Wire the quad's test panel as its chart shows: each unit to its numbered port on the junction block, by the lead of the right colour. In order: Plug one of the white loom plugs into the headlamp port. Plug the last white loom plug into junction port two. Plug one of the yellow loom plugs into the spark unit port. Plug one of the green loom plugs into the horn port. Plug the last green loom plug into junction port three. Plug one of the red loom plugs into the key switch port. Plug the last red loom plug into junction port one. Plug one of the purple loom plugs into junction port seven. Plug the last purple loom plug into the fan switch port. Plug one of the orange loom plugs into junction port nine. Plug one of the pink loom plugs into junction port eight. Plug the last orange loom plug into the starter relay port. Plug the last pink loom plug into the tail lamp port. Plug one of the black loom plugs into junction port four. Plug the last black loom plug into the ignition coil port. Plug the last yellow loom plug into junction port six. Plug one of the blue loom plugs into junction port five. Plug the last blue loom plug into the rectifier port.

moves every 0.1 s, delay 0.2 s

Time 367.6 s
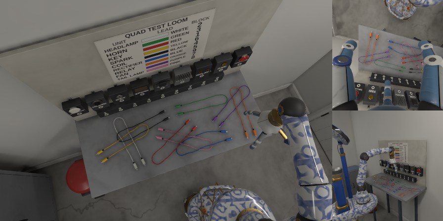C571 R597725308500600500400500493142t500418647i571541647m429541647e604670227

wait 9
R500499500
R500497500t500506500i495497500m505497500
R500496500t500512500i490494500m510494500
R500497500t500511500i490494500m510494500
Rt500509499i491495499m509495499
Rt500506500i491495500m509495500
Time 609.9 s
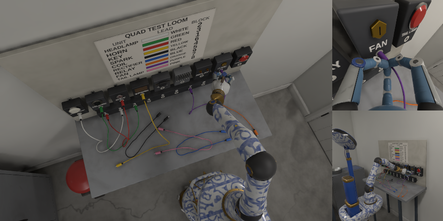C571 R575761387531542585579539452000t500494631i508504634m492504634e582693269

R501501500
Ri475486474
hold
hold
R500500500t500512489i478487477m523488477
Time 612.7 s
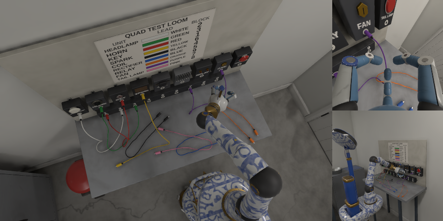C571 R574756357554552566566523428027t500479632i519511633m481511633e581687254

R510504474488517500500
R511505478488516501500
R512506481488516502500
R514507484488516502500
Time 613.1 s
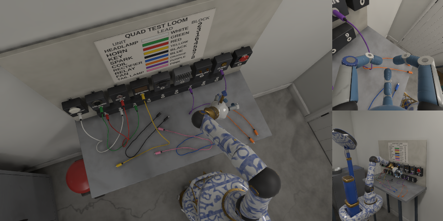C571 R579757343567561541547508412027t500479632i519511633m481511633e580688256

R515509487489517503500
R516510489490517505500
R516511489491516506500
R517512489492516506500
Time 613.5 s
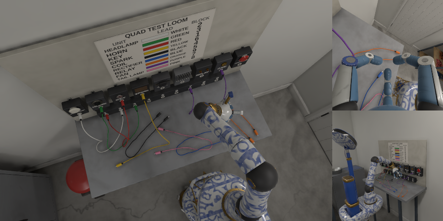C571 R585761336571569514525494403027t500479632i519511633m481511633e580690262

R518513489493517506500
R519513489494517506500
R521516489495517506500
R522518490495518506500
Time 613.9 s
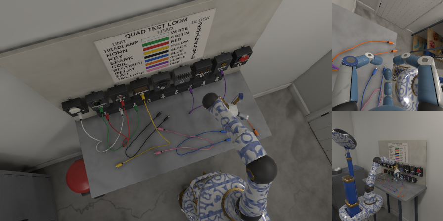C571 R593767330565575489501484401027t500479632i519511633m481511633e582692267

R523523490495518505500
R524528491496518504500
R524534490495518503500
R522538490494517503500
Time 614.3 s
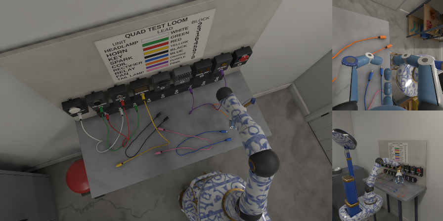C571 R602776325552578467477476406027t500479632i519511633m481511633e587696274

R516538493495512502500
R509533495498507501500
R503521497
R501510499
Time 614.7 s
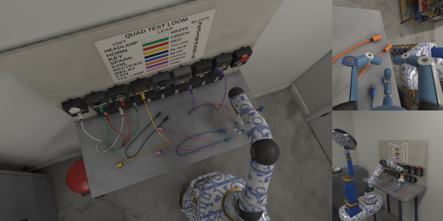C571 R610793321541577450458468415027t500479632i519511633m481511633e590702284

R500503500500500500500
hold
hold
R507502493
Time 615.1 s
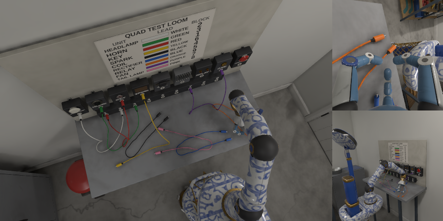C571 R611797321540577450457468416027t500479632i519511633m481511633e591703285

R513505487500501500500
R514508486
R511511488
R506512493
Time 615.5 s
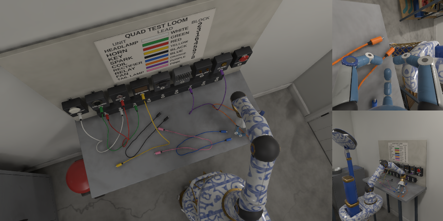C571 R614798317540577449456468416027t500479632i519511633m481511633e592702283

R502512497
R500510500
R500507500
R500505500
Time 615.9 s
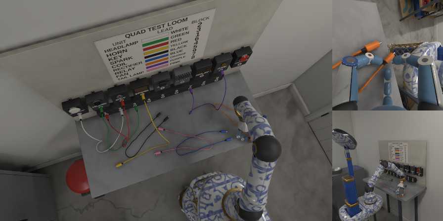C571 R616804315540576449456467416027t500479632i519511633m481511633e593703284

Rm500499500
Rt500498502
R500504499499500500500m500498500
hold
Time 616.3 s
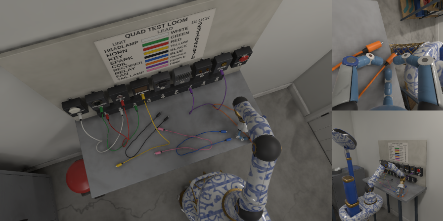C571 R617804315540577450455469416026t500480632i519511633m482512633e593703284

Rt500501502i497498500m502496500
R501503498t500504501i495497500m504496500
Rt500504501
R501503497t500505500i495497500m504496500
Rt500504500i495497500m504497500
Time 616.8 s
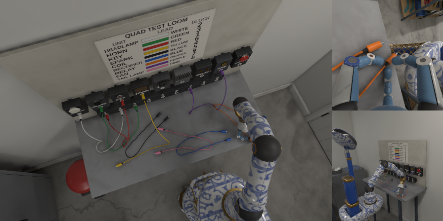C571 R617804315540577451455469416017t500484633i515508633m486509633e593703284

Rt500504500i495497500m504497500
Rt500504500i495497499m504497500
Rt500504500i499500499m500499500
R500500499t500504500
